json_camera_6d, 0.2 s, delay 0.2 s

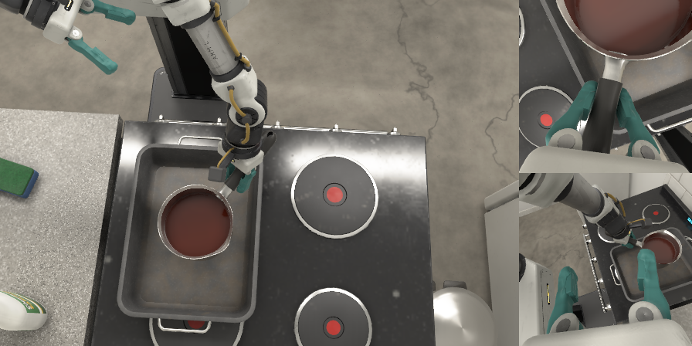R -205 -190 699, 80 36 48, -21 91 -35, 72. L -43 14 924, -12 66 74, -73 -57 38, 18. Camera 1956, 0 -30 -96
{"right": {"position": [-0.205, -0.190, 0.699], "rotation": [0.565, -0.182, -0.805, -0.206, 0.913, -0.351], "gripper": 0.072}, "left": {"position": [-0.043, 0.014, 0.924], "rotation": [-0.672, 0.495, -0.551, -0.730, -0.567, 0.381], "gripper": 0.018}}

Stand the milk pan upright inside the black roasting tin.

{"right": {"position": [-0.205, -0.191, 0.700], "rotation": [0.565, -0.183, -0.805, -0.207, 0.913, -0.352], "gripper": 0.072}, "left": {"position": [-0.082, 0.023, 0.935], "rotation": [-0.641, 0.497, -0.585, -0.756, -0.543, 0.366], "gripper": 0.000}}
